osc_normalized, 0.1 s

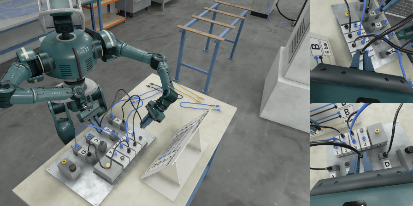R 442 -37 168, 61 21 -77, 33 -95 -1, 12. L 538 159 170, -13 -65 -75, -98 18 1, 11. Base. Camera 1201 -307 1038, -59 47 -66, 58 81 6

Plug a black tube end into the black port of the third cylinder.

[0.006, 0.000, -0.074, 0.000, 0.000, 0.000, 1.00, -0.003, -0.006, -0.078, 0.000, 0.000, 0.000, 1.00, 0.000, 0.000, 0.000]
